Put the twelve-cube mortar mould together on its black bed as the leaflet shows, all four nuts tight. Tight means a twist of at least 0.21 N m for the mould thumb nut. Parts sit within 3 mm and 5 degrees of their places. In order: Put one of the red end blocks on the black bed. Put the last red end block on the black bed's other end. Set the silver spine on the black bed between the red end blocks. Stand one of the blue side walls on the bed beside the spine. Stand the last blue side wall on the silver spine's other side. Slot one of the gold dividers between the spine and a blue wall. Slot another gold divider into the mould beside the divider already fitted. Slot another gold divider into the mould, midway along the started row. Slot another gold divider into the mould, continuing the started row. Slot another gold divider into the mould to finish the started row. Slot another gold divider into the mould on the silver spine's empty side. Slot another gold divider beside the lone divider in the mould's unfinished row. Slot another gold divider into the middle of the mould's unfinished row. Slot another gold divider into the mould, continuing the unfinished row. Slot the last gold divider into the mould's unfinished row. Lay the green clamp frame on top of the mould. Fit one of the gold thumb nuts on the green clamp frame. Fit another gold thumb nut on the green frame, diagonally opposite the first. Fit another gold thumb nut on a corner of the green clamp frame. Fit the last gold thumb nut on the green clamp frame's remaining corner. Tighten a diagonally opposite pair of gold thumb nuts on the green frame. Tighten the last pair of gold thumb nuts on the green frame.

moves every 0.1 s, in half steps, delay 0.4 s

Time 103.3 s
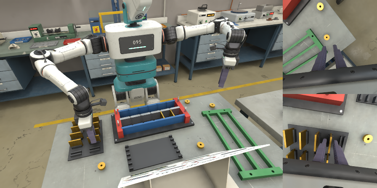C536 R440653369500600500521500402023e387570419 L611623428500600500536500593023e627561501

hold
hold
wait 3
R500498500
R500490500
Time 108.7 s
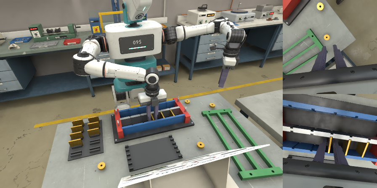C536 R513651395500600499597500522023e439570404 L611623428500600500536500593023e627561501

R500458500
R496440499500502500500
R482432494500508500500
R464436488500516500500
R439450482502530501500
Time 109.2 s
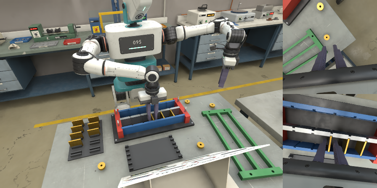C536 R513648395500600499597500522023e439569404 L611623428500600500536500593023e627561501

R417468474502540501500
R405486470501546498500
R402498467500548500500
R402500467502548501500
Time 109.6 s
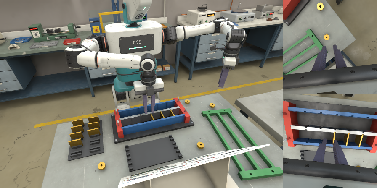C536 R507633393501600499599500513023e434562405 L611623428500600500536500593023e627561501

R401500469502546501500e425496524
R401502469502548501500e427496528
R402500467500548500500
R402500467499548502500
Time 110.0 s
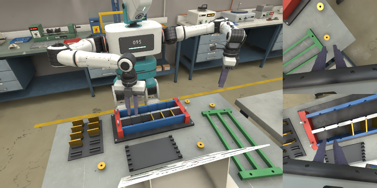C536 R486631386501600499597499477023e415561407 L611623428500600500536500593023e627561501

R402500467500548503500
R401504469502546501500
R401510469500546500500
R402522467500546500500
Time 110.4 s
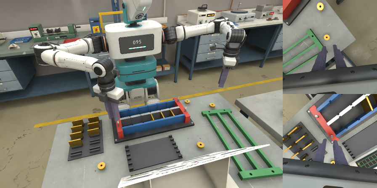C536 R464631379501600499582499443023e398561413 L611623428500600500536500593023e627561501

R407536468500546500500e465514527
R410544471499544502500e473510523
R417544474499540502500
R440534480500530500500
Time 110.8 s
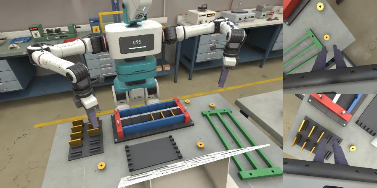C536 R442632372501600500556499417023e386563421 L611623428500600500536500593023e627561501

R462522487500518500500
R480510493499508502500
hold
hold
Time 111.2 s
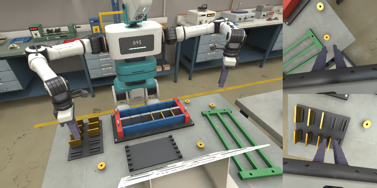C536 R423642365501600500527500404023e379567426 L611623428500600500536500593023e627562501

hold
R502504501
R502510501
R500520500
R500530500
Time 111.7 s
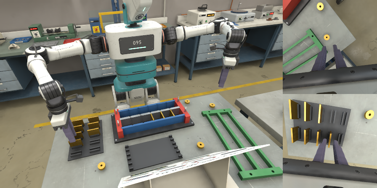C536 R419644364501600500522499402023e378568427 L611623428500600500536500593023e627562501

R501534498
R500532500
R500522500
R500514500
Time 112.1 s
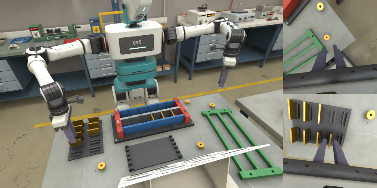C536 R419646364500600500522499402023e378569427 L611623428500600500536500593023e627562501

hold
hold
hold
hold
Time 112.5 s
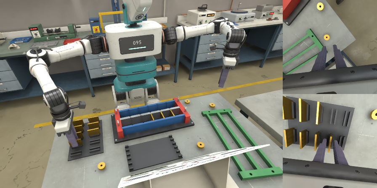C536 R419653364500600500522500402023e379571426 L611623428500600500536500593023e627562501

R500500500500500500477
hold
hold
hold
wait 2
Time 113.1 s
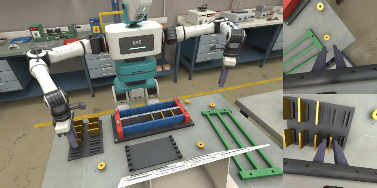C536 R419653364500600499522499402023e379571426 L611623428500600500536500593023e627562501

R500498500
R500490500
R500476500
R502456501500498500500
R508438503500494500500
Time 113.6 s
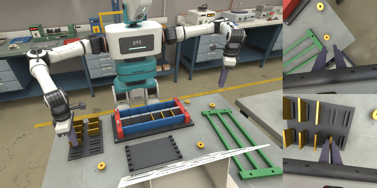C536 R419653364500600500522500402005e379571426 L611623428500600500536500593023e627562501

R527426510500484500500
R550422517502474501500
R569428524502462501500e523466482
R581438528500454500500
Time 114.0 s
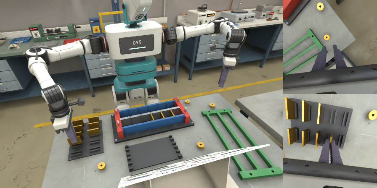C536 R419646364500600499523499403005e378570427 L611623428500600500536500593023e627562501

R589454531500450500500
R593470532502446501500
R598484533503446500500
R598496535501446498500
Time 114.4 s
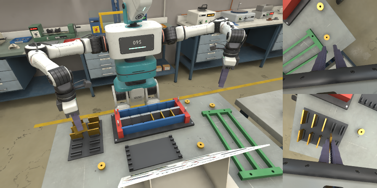C536 R432630369500600499545499411005e380564425 L611623428500600500536500593023e627561501

R598500535500444497500e553490469
R598500533500444500500e561490468
R599500531500444500500e568490468
R599506534501446498500
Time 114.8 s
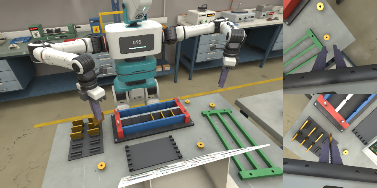C536 R453624376500600500577500437005e389560419 L611623428500600500536500593023e627561501

R597516534501446498500
R593530532500446500500
R584540527498454499500
R569544524500462497500
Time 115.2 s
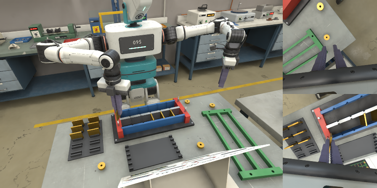C536 R475625383500600500597500476005e403558412 L611623428500600500536500593023e627561501

R542534514500476497500
R521522505500488500500
R506510502500496500500
hold
